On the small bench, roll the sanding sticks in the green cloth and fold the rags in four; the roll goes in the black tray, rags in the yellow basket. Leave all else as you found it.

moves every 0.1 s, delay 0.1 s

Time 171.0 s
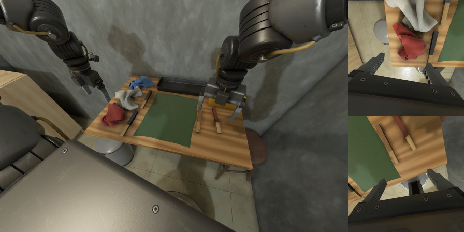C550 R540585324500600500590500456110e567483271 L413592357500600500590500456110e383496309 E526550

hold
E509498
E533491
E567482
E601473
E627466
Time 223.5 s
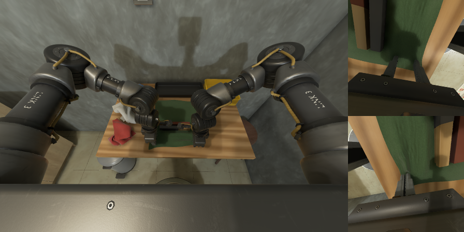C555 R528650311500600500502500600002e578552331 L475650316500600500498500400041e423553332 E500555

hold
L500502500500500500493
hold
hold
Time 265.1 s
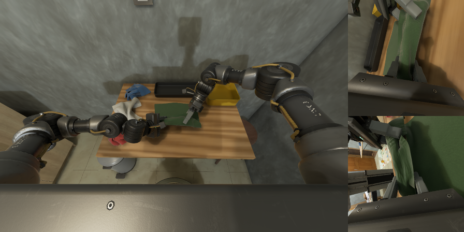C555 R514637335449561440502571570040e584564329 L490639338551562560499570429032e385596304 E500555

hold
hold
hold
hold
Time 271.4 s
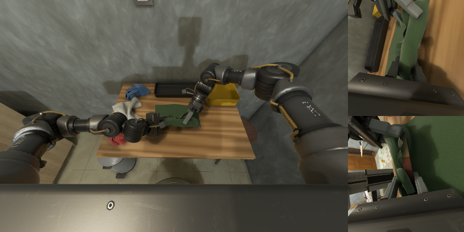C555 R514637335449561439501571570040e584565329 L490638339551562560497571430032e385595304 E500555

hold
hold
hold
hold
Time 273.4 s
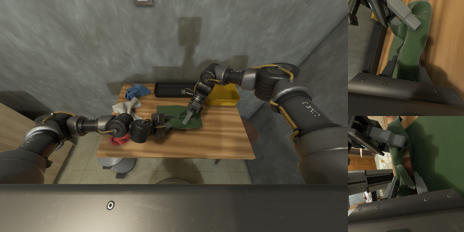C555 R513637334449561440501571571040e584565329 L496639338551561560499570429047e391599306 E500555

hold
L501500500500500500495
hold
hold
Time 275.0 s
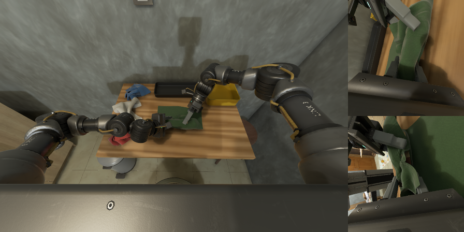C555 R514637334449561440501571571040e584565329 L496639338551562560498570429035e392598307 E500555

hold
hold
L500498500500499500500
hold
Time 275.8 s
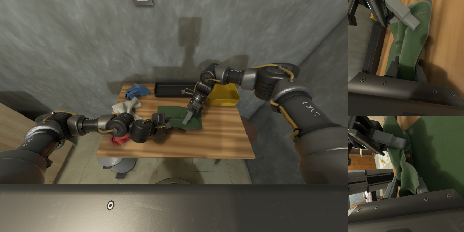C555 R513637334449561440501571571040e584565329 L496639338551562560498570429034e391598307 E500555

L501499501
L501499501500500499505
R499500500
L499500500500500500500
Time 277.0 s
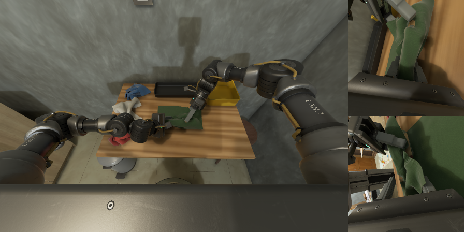C555 R517634338448561440502571571060e584562329 L496639339551561560498571429033e391598307 E500555

R512487512
R510490509
R507493506
R504496503
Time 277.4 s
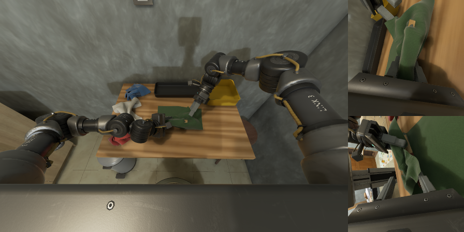C555 R522629343448561440502571571060e583556330 L496639338551562560498571429033e392598307 E500555

hold
hold
hold
hold
R503500499500500500480
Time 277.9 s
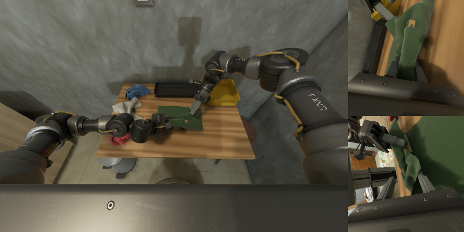C555 R523628344448561440502571571060e582555330 L496639338551561560498571429033e392598307 E500555

R507500499499501501500
R515500499498502502500
R522500499497503503500
R526500499497503503500e521497495
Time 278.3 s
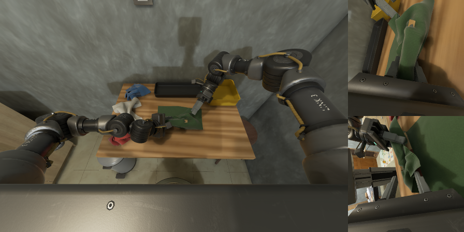C555 R527628343446559440502572570040e585555329 L496639338551561560498571429033e392598307 E500555

R526500498497504503500e524499494
R527499498497504503500
R527500497497504504500
R525503495497503503500
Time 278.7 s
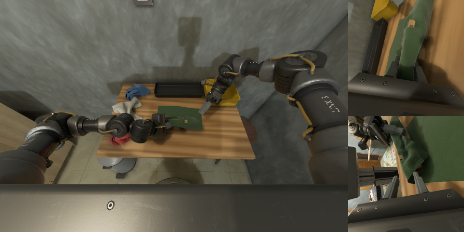C555 R537628343441554441502575566040e594555327 L496639338551561560498571429033e392599307 E500555

R522508491498502503500
R516513487
R509517484
R497517484
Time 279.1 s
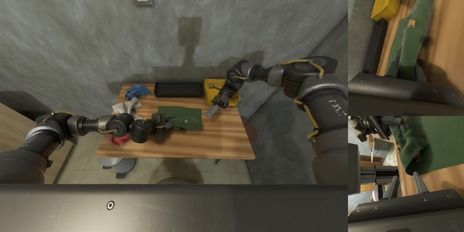C555 R545632338437551441501576565040e603559323 L496639338551562560498571429033e391599307 E500555

R488514486
R480509491
R476505496
R477501499500501500500
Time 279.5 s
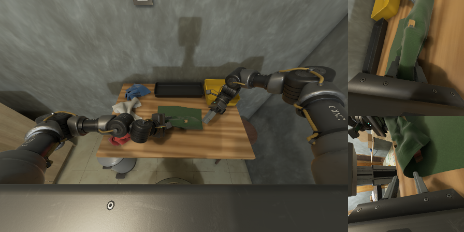C555 R540636334437551441501576564040e604564322 L496639338551562560498571429033e391599307 E500555

R481501499
R487501499
R492500500
R496500500
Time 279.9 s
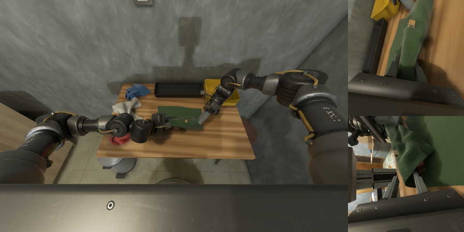C555 R533637334437551441502576564040e602567323 L496639338551561560498571429033e391599307 E500555

hold
hold
hold
R501500500500500500495
hold
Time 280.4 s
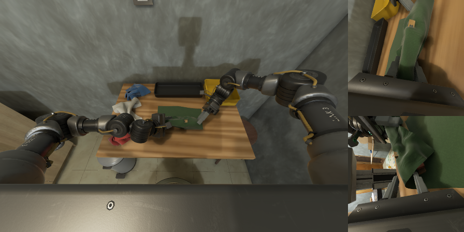C555 R532637334437551441501576564040e602567323 L496639338551561560498571429033e391599307 E500555

R500499500500500500495
R500499500500500500495
hold
R500500500500500500496
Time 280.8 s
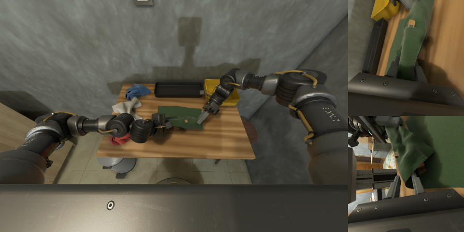C555 R532637334437551441502576564030e602567323 L496639338551561560498571429033e392599307 E500555

hold
R500500500500500500495
hold
R500500500500500500495
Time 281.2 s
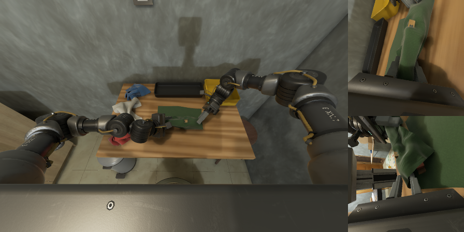C555 R532637334437551441502577564021e601567323 L496639338551561560498571429033e392599307 E500555

hold
R500500499500500500496
hold
hold
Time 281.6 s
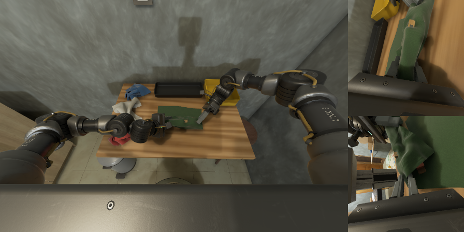C555 R532637334437551441502577564012e601567323 L496639338551561560498571429033e392599307 E500555

hold
R500500500500500500497
R500500500500500500505
R500500500500500500505
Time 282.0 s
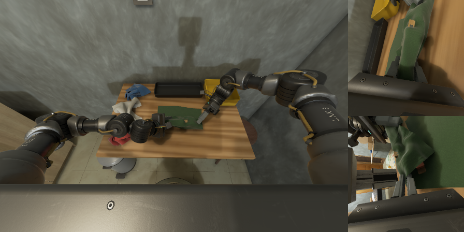C555 R532637334437551441502577564007e602567323 L496639338551561560498571429033e392599307 E500555

R500499500500500500505
R500499500500500500505
hold
R500500500500500500505
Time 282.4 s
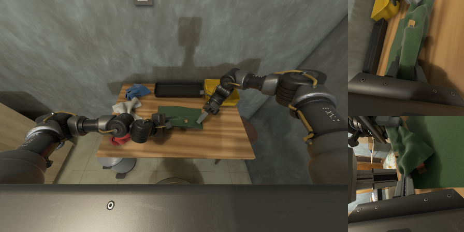C555 R532637334437551441502577564002e601567323 L496639338551562560498571429033e392599307 E500555

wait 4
R501500499
R504499499
R506498499
R508497499
R509497499
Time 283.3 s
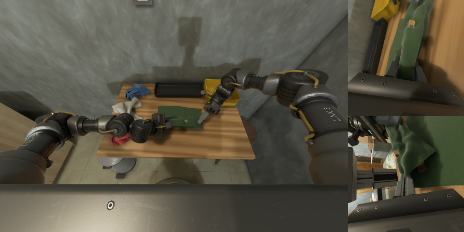C555 R534637334437551441502577564002e602567322 L496639338551562560498571429033e392599307 E500555

R509497499
R509497499
R509497498
R509497499
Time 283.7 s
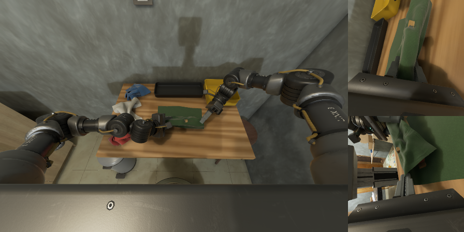C555 R537635334437551441501577564002e605565322 L496639338551561560498571429033e392599307 E500555

R508498499
R507498500
hold
R504499500
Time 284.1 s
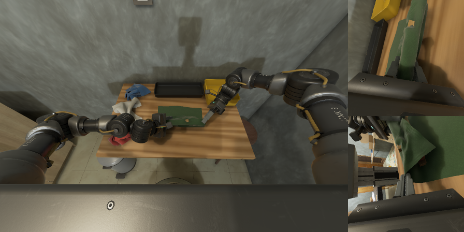C555 R539635333436550441501577564002e606565321 L497639338552561560499571429033e392599307 E500555

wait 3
R502500500
R500501501
R498502501
R496502501
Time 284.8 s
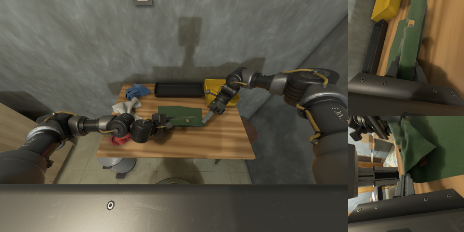C555 R538635333436550441501577564002e606565321 L497639338552561560499571429033e392599307 E500555

R496502500
R497501500500499499534
hold
R499500500500500500500
